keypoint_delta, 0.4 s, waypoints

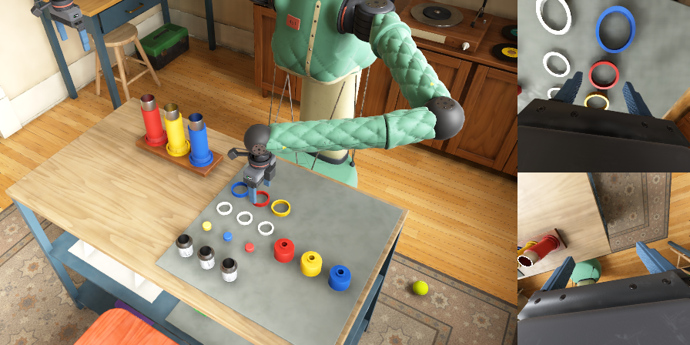R -623 752 1377, 0 100 0, -80 0 60, 110. L -6 1029 947, 0 100 0, 53 0 85, 73. Base. Camera 1080, -1 71 71, 100 1 0

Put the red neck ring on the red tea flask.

R500500500499501500500500500 L499529501500500500501500500 B500500500
